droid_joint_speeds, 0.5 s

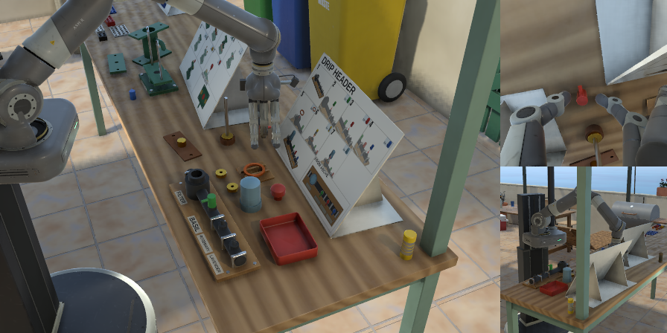R joints -40 52 -35 79 9 70 71, 678 190 32, 0 -5 -100, -1 -100 5, 44, tips 0 -35 176, 30 125 157, 0 32 178, -30 122 160. Torso joints 779. Base. Camera 584 -1206 942, 3 80 -60, 100 -5 -1

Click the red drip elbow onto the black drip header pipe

[0.00, 0.00, 0.00, 0.00, 0.00, 0.00, 0.00, 0.88, 0.000, 0.025, -0.003, 0.000, -0.005, 0.003, 0.000, -0.031, -0.005, 0.000, -0.005, 0.005, 0.000, 0.000, 0.000, 0.000]
